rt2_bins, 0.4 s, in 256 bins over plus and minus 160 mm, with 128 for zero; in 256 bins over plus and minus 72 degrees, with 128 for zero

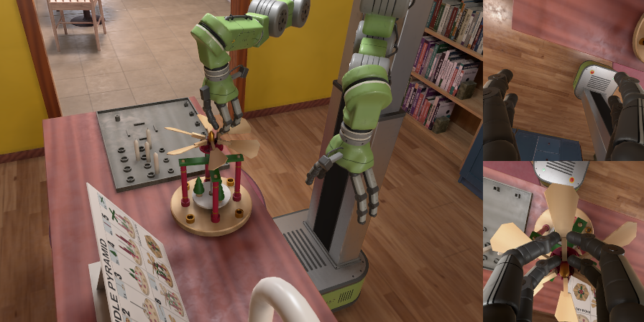R 475 157 280, -15 -5 -99, -33 94 0, 7, tips 18 -11 147, 18 12 147, -18 13 146, -18 -12 147. L 334 498 278, 0 1 -100, 27 -96 0, 126, tips 18 74 147, 18 -74 147, -18 -74 147, -18 74 147. Base. Camera 810 1034 879, -32 -72 -61, -93 38 4

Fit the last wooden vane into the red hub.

0 128 128 128 128 128 128 254 128 132 128 128 124 128 128 124 128 128 132 128 128 128 128 128 128 128 0 128 128 128 128 128 128 128 128 128 128 128 128 128 128 128
